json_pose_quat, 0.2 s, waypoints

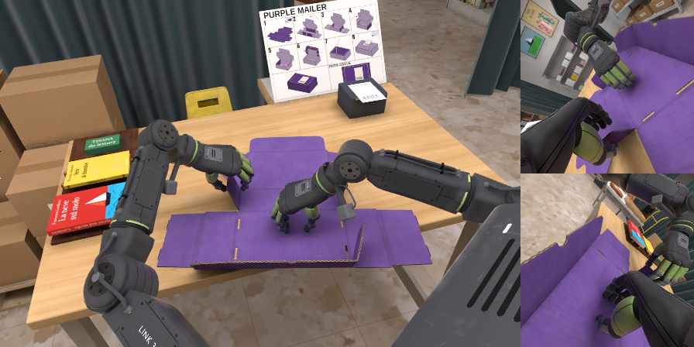R 497 152 818, 11 0 -99, 6 100 1, 31, tips 15 23 124, 21 69 125, 4 70 125, -13 71 122, -27 73 109. L 591 295 864, 30 -13 -95, -2 99 -14, 31, tips 15 -23 124, 21 -70 125, 4 -70 125, -12 -71 122, -27 -73 110. Base. Camera -73 186 1461, 76 5 -64, 1 -100 -6
{"right": {"position": [0.497, 0.152, 0.818], "rotation": [0.056, 0.029, 0.998, 0.002], "gripper": 0.031, "thumb": [0.015, 0.023, 0.124], "index": [0.021, 0.069, 0.125], "middle": [0.004, 0.070, 0.125], "ring": [-0.013, 0.071, 0.122], "little": [-0.027, 0.073, 0.109]}, "left": {"position": [0.591, 0.295, 0.864], "rotation": [0.151, -0.019, 0.986, -0.067], "gripper": 0.031, "thumb": [0.015, -0.023, 0.124], "index": [0.021, -0.070, 0.125], "middle": [0.004, -0.070, 0.125], "ring": [-0.012, -0.071, 0.122], "little": [-0.027, -0.073, 0.110]}, "base": [0.000, 0.000, 0.000]}

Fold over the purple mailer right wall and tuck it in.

{"right": {"position": [0.498, 0.150, 0.803], "rotation": [0.052, 0.029, 0.998, -0.002], "gripper": 0.032, "thumb": [0.015, 0.024, 0.125], "index": [0.021, 0.070, 0.125], "ring": [-0.012, 0.070, 0.122]}, "left": {"position": [0.591, 0.264, 0.866], "rotation": [0.151, -0.015, 0.985, -0.084], "gripper": 0.032, "index": [0.020, -0.070, 0.125], "ring": [-0.013, -0.071, 0.122]}}
